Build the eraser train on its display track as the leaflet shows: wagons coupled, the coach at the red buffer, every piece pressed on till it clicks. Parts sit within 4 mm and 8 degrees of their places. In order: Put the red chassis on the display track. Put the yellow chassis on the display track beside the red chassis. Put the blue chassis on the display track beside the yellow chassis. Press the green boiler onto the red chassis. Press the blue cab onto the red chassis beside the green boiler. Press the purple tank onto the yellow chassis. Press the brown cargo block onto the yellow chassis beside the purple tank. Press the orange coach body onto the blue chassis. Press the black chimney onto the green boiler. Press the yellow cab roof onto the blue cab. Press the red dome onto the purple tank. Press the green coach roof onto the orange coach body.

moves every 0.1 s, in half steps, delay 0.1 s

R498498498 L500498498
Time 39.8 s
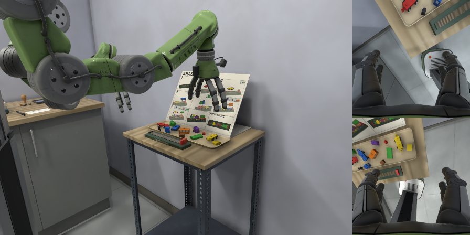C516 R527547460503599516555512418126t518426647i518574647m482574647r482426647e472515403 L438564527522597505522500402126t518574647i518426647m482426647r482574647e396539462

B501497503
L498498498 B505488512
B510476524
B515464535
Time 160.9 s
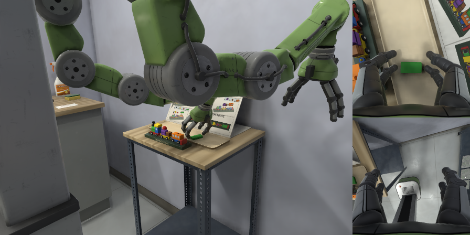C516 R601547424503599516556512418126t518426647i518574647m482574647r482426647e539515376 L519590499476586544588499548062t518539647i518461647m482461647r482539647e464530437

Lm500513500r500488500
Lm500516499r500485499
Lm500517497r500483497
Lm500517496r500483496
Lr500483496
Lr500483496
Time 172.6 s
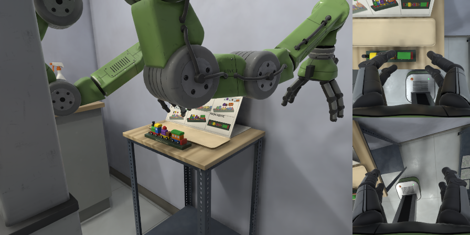C516 R601547424503599516556512418126t518426647i518574647m482574647r482426647e539515376 L501556471533588533569502427065t518541647i518459647m482459646r482541646e419531414

hold
hold
hold
hold
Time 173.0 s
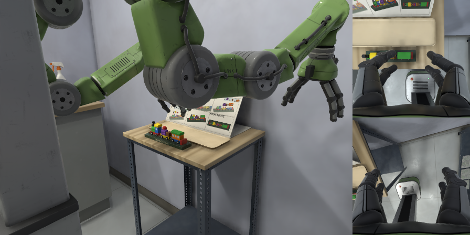C516 R601547424503599516556512418126t518426647i518574647m482574647r482426647e539515376 L501556471533588533569502427065t518541647i518459647m482459646r482541646e419531414

done
